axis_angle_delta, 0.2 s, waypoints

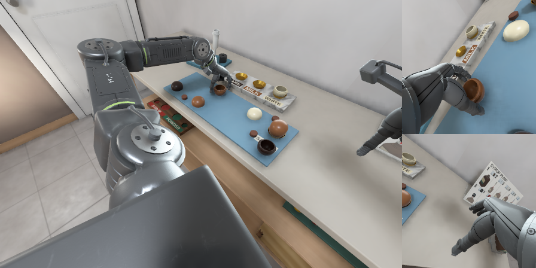R 468 74 206, 0 0 -100, 100 0 0, 81, tips 13 -10 103, 18 89 104, 3 90 105, -11 90 102, -24 88 86. L 440 556 38, 0 0 -100, -99 12 0, 69, tips 13 2 105, 20 -80 106, 5 -80 106, -8 -34 55, -18 -33 50. Base. Camera 89 70 445, 30 56 -77, 88 -47 0

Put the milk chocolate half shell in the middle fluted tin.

right position: 0.0 0.0 0.0
left position: 0.0 0.0 0.0; gripper: 5.4; thumb: 0.0 -0.9 0.0; index: 0.0 1.0 0.0; middle: 0.0 1.0 0.0; ring: 0.0 0.0 0.0; little: 0.0 0.0 0.0
base: 0.0 0.0 0.0
